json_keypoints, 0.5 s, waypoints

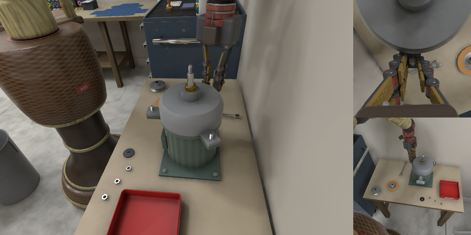R 696 112 899, 0 -9 -100, -100 0 0, 17. Camera 881 -316 1191, -45 60 -66, 83 55 -6
{"arm": {"points": [696.3, 122.2, 1018.2, 714.8, 111.9, 898.6, 677.9, 111.9, 898.6]}}

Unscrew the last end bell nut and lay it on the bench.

{"arm": {"points": [695.6, 122.2, 1016.6, 709.6, 111.8, 897.0, 681.6, 111.8, 897.1]}}
